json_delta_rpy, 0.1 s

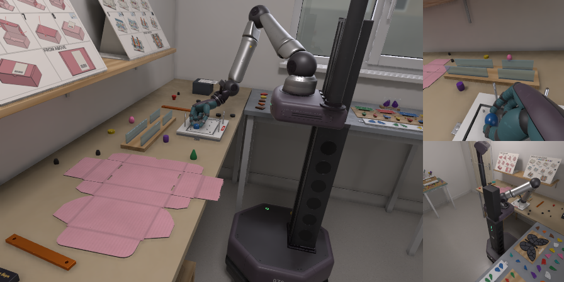R 458 74 817, 1 69 -72, 100 0 0, 11, tips 15 29 125, 15 65 125, 7 44 66, -10 42 59, -21 40 53. Base. Camera 173 1243 1294, 16 -89 -42, -97 -21 7

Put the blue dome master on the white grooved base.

{"arm": {"position": {"x": -0.1, "y": -0.1, "z": -0.8}, "grip": 0.00, "little": {"little_x": -0.3, "little_y": 0.0, "little_z": 1.0}}}
